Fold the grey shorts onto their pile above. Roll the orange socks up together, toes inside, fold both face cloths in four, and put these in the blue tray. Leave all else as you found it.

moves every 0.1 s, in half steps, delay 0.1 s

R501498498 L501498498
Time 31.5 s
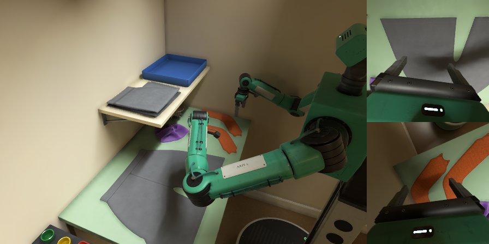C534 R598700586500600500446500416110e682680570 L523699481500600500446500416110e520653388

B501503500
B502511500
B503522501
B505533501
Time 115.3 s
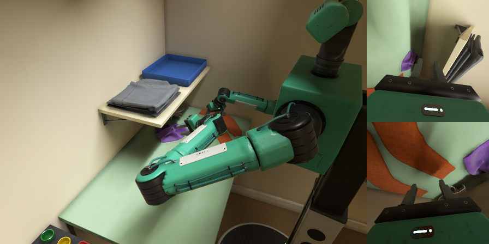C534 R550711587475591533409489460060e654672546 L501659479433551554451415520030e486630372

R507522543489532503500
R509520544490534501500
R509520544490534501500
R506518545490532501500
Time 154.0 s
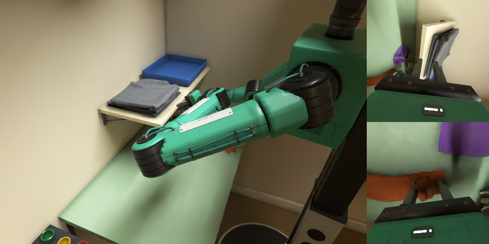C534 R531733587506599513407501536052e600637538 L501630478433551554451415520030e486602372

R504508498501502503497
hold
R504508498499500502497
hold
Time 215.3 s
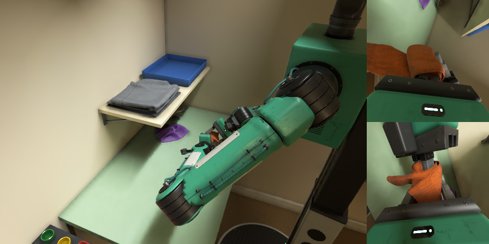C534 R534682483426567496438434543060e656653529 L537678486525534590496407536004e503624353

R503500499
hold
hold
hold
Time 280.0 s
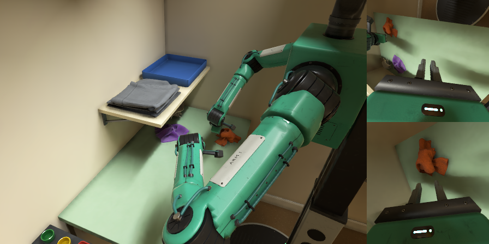C534 R560702541523578558471563428035e600606565 L520668431518587547468550420014e511600315

R501488514477500508500
R504488514477500508500
R504488516478500510500e541474528
R504490516478500510500
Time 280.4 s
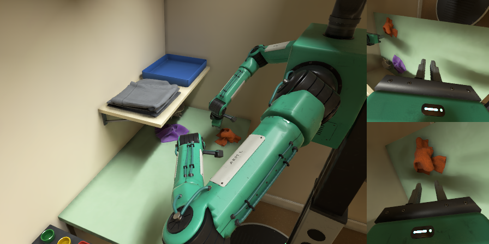C534 R559699544518588545468548418035e609601572 L520668431518587546468550419014e511600315

R505490519479502509500
R505490519479500509500
R506490522478500510500
R508492523476500509500
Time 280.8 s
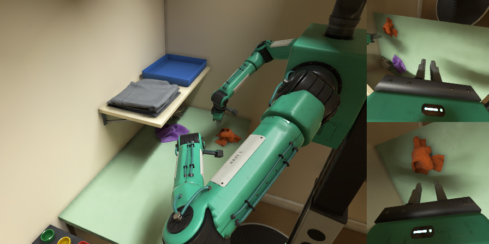C534 R560697548512595530465532412035e619596577 L521668431518587546468550419014e511600315

R508492523476500509500
R509494524479500509500
R509496524479500509500
R509496524479500509500
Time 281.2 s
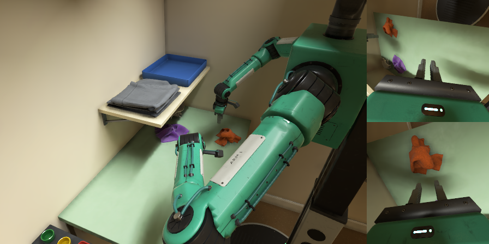C534 R561696553505599514464515408035e630593581 L521668431518587546468550419014e511600315

R508496518483500509500
R506498513488500505500
R506500506495500501500
hold
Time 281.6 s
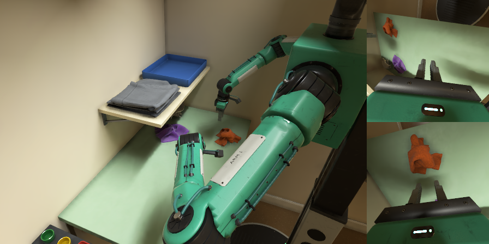C534 R562696557500600501463501407035e638591582 L521668431518587546468550419014e511600315

hold
R501498498
hold
R502498497
hold
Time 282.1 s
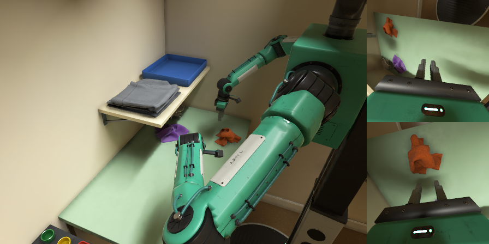C534 R563696557500600500463500407035e638591582 L521668431518587546468550419014e511600315

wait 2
R501498498
Re516526493
Re527548485
Re533554482
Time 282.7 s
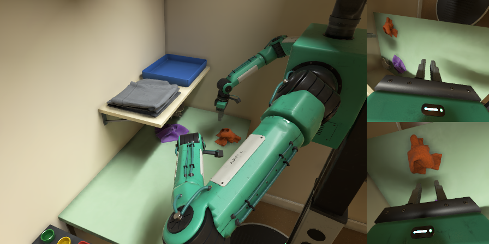C534 R562696557500600500463500407035e639593582 L521668431518587546468550419014e511600315

Re530552480
Re528552479
Re526552476
Re523554472
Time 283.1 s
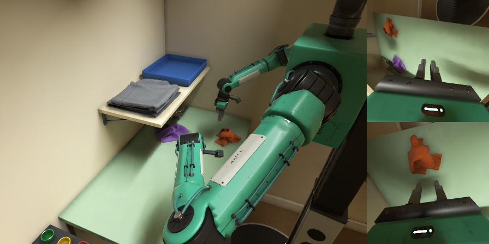C534 R562696557500600500463500407035e646604578 L521668431518587546468550419014e511600315

Re521554471
Re521556468
Re518556464
Re516558461
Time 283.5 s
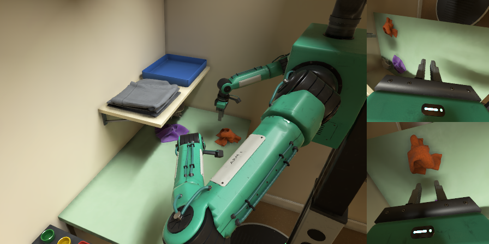C534 R562696557500600500463500407035e651615571 L521668431518587546468550419014e511600315

Re514560455
Re510560450
Re508560447
Re503562442
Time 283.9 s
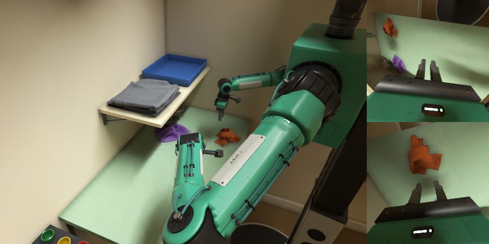C534 R562696557500600500463500407035e655627562 L521668431518587546468550419014e511600315

Re498562439
Re494560434
Re491556432
R503500499e490538453
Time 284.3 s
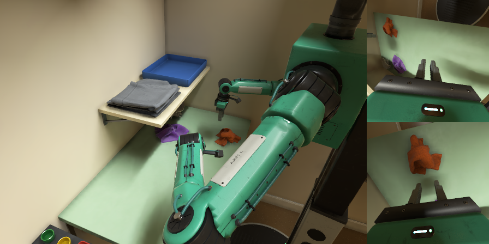C534 R562696557500600500463500407035e655640549 L521668431518587546468550419014e511600315

Re493516480
R502498501
hold
hold
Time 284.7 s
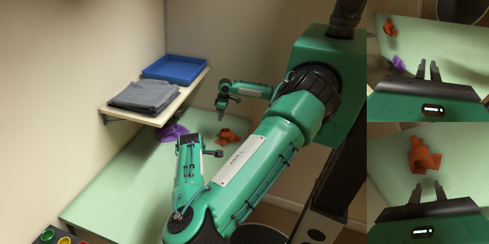C534 R563696557500600500463500407035e655645543 L521668431518587546468550419014e511600315

R513498498502500504535
R525500496502500508500
R540502495504500514500
R550502494506500517500
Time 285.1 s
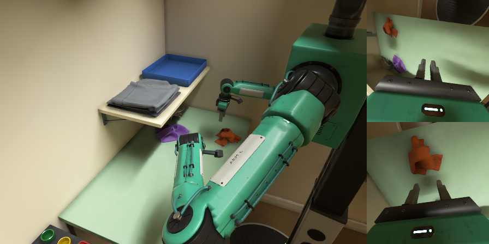C534 R565696557498600501463500407058e659645543 L520668431518587546468550419014e511600315

R555506492508500518500
R553508491508500518500
R551510492508500518500
R549512491507500520500
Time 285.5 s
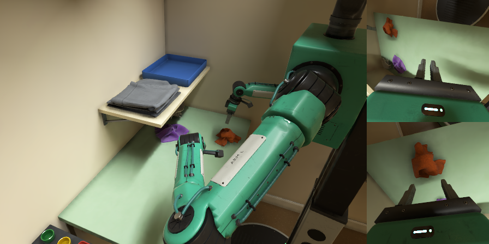C534 R575697555485599506463500407070e676641540 L521668431518587546468550419014e511600315

R549516491507500520500
R548520489508500518500
R547524490508500518500
R543526490508500518500
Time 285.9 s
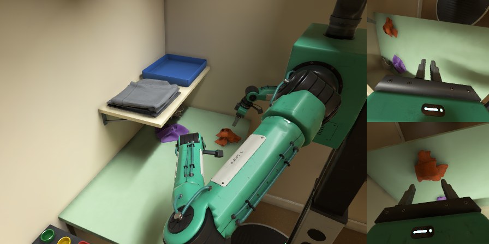C534 R585701554471595512463500407070e693636534 L521668431518587546468550419014e511600315

R533522491506498513500
R522514494504498509500
R511506497
hold
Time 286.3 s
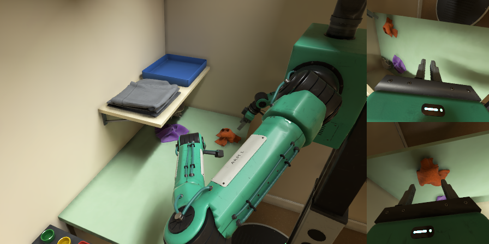C534 R592705552461591515464500407070e703633528 L521668431518587546468550419014e511600315

hold
R503504499502502504500
R506510497505502512500
R511516493508500518500
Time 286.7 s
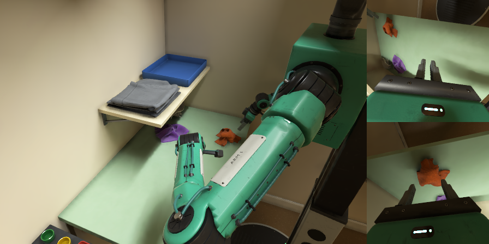C534 R593706552460590516463500407070e703633527 L520668431518587546468550419014e511600315

R514518492510500522500
R514520492509500524500
R513520494508500526500
R515522495509500524500
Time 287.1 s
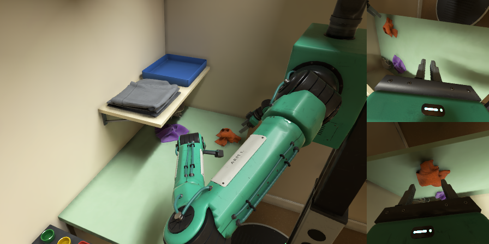C534 R595710550447582521463500407070e709632518 L521668431518587546468550419014e511600315

R514522492511500525500
R514520492511500525500
R516520493509500524500
R515520495509500524500
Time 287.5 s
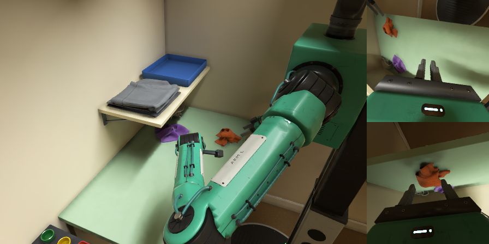C534 R598715549433569527463500407070e712633508 L521668431518587546468550419014e511600315

R513520494509500524500
R510516494507500520500
R507510495506500513500
R504502498503500506500
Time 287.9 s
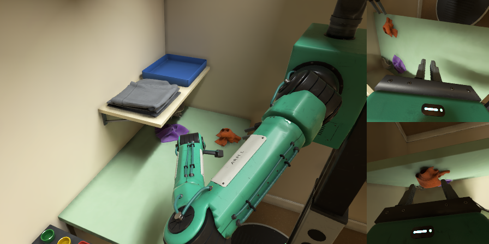C534 R600719548423556531463500407070e713635502 L521668431518587546468550419014e511600315

R504500498
R503498499
hold
hold
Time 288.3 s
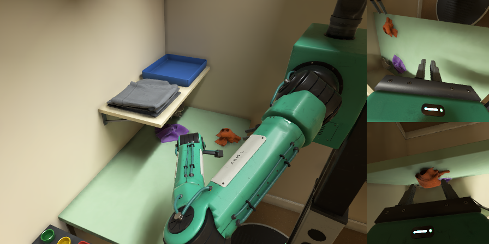C534 R601719547421553531463500407070e712635501 L521668431518587546468550419014e511600315

hold
R502500501
hold
hold
R500498500
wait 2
R498490499500496496525
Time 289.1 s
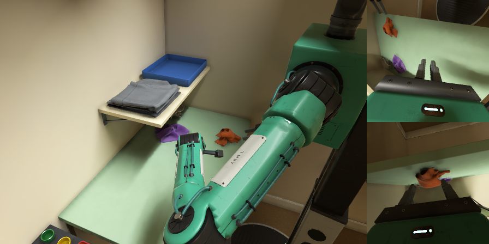C534 R600719548421553531463500407070e712635501 L521668431518587546468550419014e511600315

R492480498499492490500
R489472496497486485500
R483466493496482479500
R481462493495480476500
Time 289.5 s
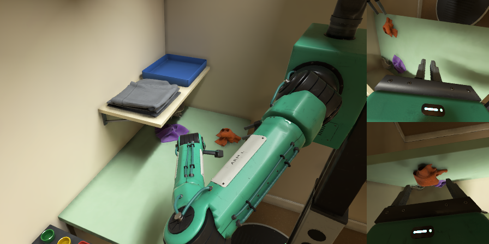C534 R598715547424560525470502405095e714632508 L521668431518587546468550419014e511600315

R480462495497480477500
R481466493497480477500
R481470493496480479500
R481474493494480478500
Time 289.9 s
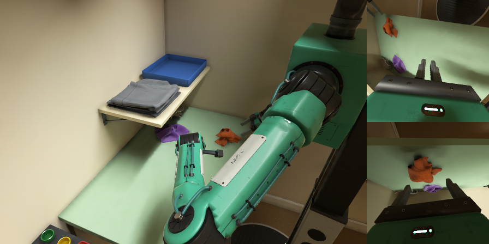C534 R594708546433573513485503401095e712624528 L521668431518587546468550419014e511600315

R480478495495480476500
R480482495497480477500
R480488495497478477500
R478492494499478478500
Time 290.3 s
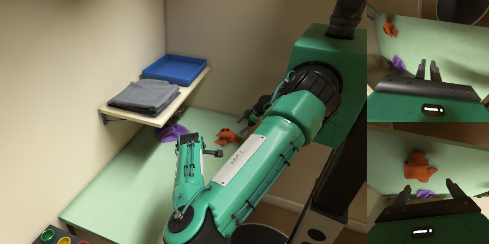C534 R589704545445583501500502400095e703616547 L521668431518587546468550419014e511600315

R477494496502476480500
R477498496505476484500
R475500495506474485500
R472500493506474485500
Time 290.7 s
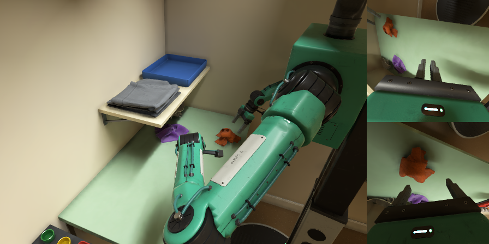C534 R584703545457590494518502402095e693615557 L521668431518587546468550419014e511600315

R471500495506474485500
R471502495506476485500
R471504495507476483500
R472504496507476483500
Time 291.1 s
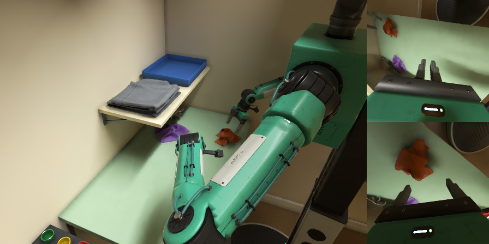C534 R577704544469595492536504407095e683620559 L521668431518587546468550419014e511600315

R472504496506474485500
R474506497506474485500
R476506498508476486500
R478508499508476486500
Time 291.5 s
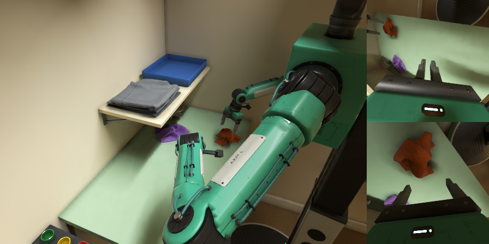C534 R571706543482598492554503416095e671625560 L521668431518587546468550419014e511600315

R478510499507474483500
R482516499507474483500
R484524500508476486500
R488546500509480489500
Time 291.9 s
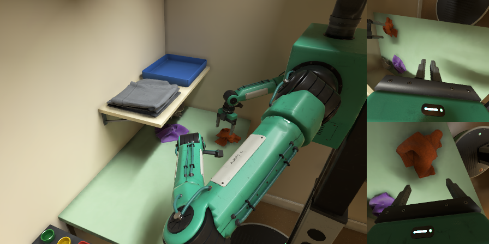C534 R567709543494600495569500428095e660629560 L521668431518587546468550419014e511600315

R493564500508484493500
R497558501506488497500
R497538501504494498500
R500518500
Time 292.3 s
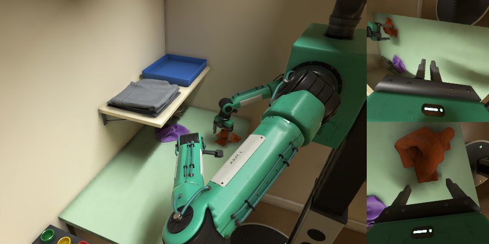C534 R565720543500600500577500436095e652634557 L521668431518587546468550419014e511600315

hold
hold
hold
R501506498
R501514498
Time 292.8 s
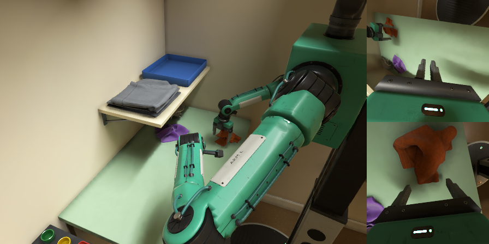C534 R565722543500600500577500436095e651635556 L521668431518587546468550419014e511600315

R501524498500498500500
R499532497
R499536497
R502534497
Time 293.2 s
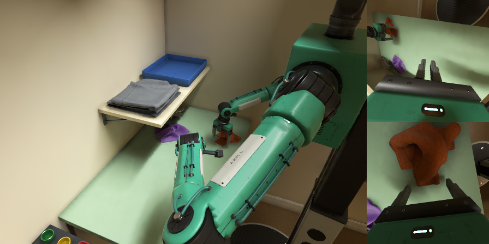C534 R564727543500600500577500436095e650636554 L521668431518587546468550419014e511600315

R502526497
R501516498
R502506501
hold
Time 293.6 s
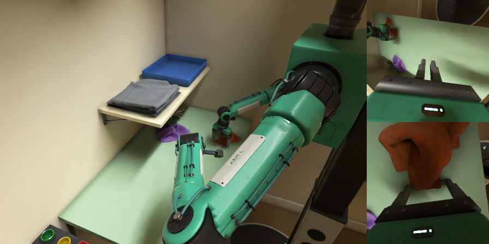C534 R564733543500600500577500436095e648639552 L521668431518587546468550419014e511600315

hold
hold
R503498499500500500497
hold
R501500498500500500497
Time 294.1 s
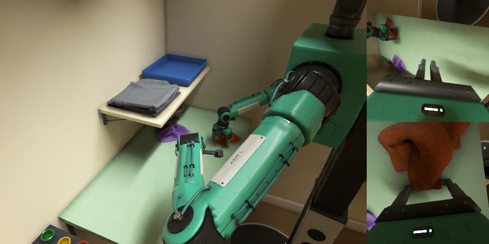C534 R564733543500600500577500436093e648639552 L521668431518587546468550419014e511600315

hold
R501498498500500500497
hold
R502498501502500501497
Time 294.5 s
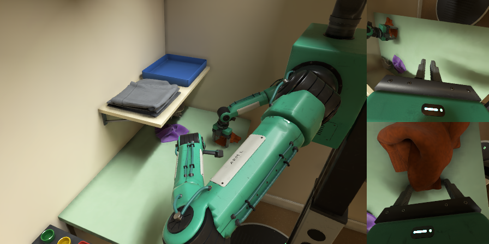C534 R564733543500600500577500436087e648639552 L521668431518587546468550419014e511600315

hold
R503498499500500500497
hold
R503498499500500500497
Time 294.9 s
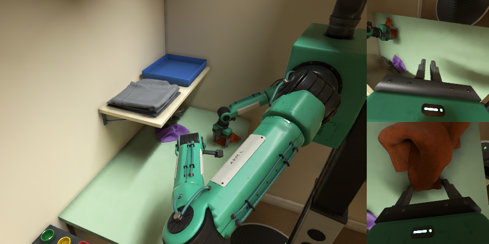C534 R564733543500600500577500436081e648639552 L521668431518587546468550419014e511600315

hold
R502500501500500500497
hold
R501498498500500500497
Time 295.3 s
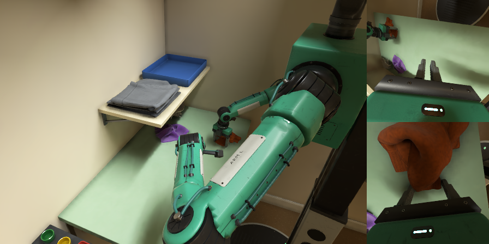C534 R564733543500600500577500436075e648639552 L521668431518587546468550419014e511600315

R501498498
R501498498500500500497
hold
R503498499500500500497
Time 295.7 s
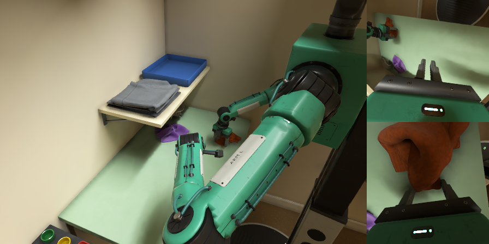C534 R564733543500600500577500436069e648639552 L521668431518587546468550419014e511600315

hold
R502500501500500500497
hold
R501498498499500502497
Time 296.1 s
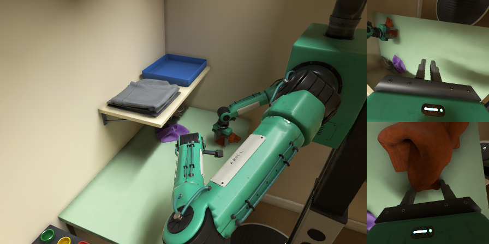C534 R564733543501600500577500436063e648639552 L521668431518587546468550419014e511600315

R501498498
R503498499500500500497
hold
R502498501500500500497
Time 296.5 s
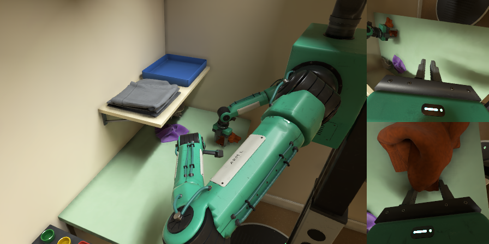C534 R564733543500600500577500436057e648639552 L521668431518587546468550419014e511600315

hold
R502500501500500500497
R501500498
R501498498502500501497
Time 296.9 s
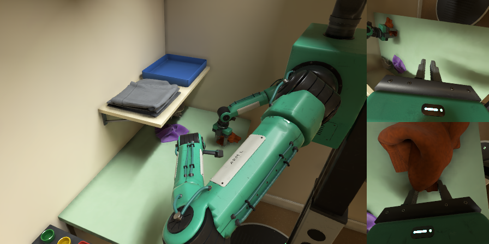C534 R564733543500600500577500436051e648639552 L521668431518587546468550419014e511600315

hold
R503498499500500500497
hold
R502500501500500500497
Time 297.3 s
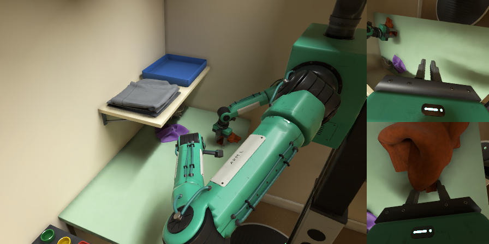C534 R564733543500600500577500436045e648639552 L521668431518587546468550419014e511600315

hold
R501498498500500500497
hold
R503498499500500500497
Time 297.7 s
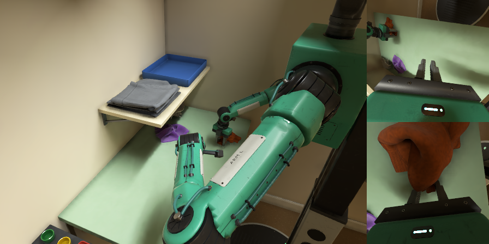C534 R564733543500600500577500436039e648639552 L521668431518587546468550419014e511600315

hold
R502498501500500500497
hold
R501498498500500500497
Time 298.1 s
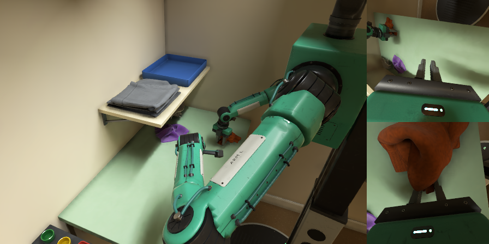C534 R564733543500600500577500436033e648639552 L521668431518587546468550419014e511600315

hold
R503500499500500500497
hold
R502498501499500502497
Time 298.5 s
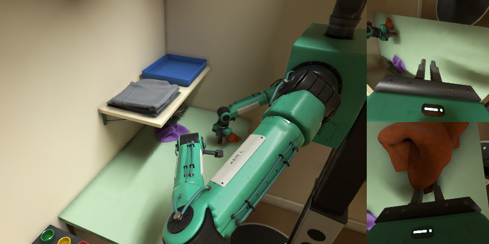C534 R564733543501600500577500436027e648639552 L521668431518587546468550419014e511600315

hold
R501498498500500500497
hold
R503500499500500500497
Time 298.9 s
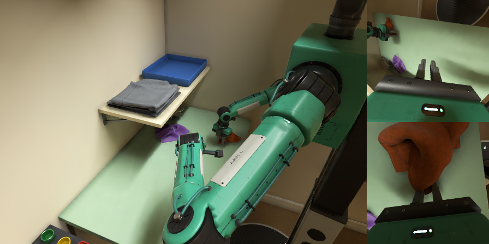C534 R564733543500600500577500436021e648639552 L521668431518587546468550419014e511600315

hold
R502498501500500500497
hold
R501498498502500501497
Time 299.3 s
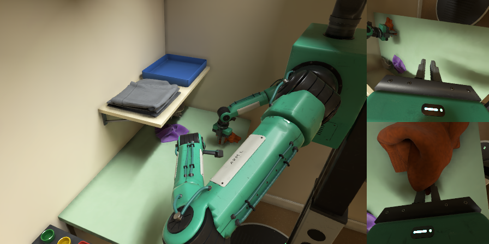C534 R564733543500600500577500436015e648639552 L521668431518587546468550419014e511600315

hold
R503500499500500500497
hold
R502498501500500500497
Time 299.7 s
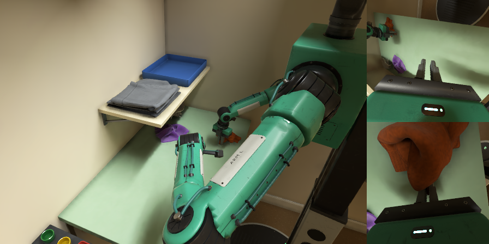C534 R564733542500600500577500436008e648639552 L521668431518587546468550419014e511600315

hold
hold
hold
hold
R501498498500500500506
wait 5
R502490501
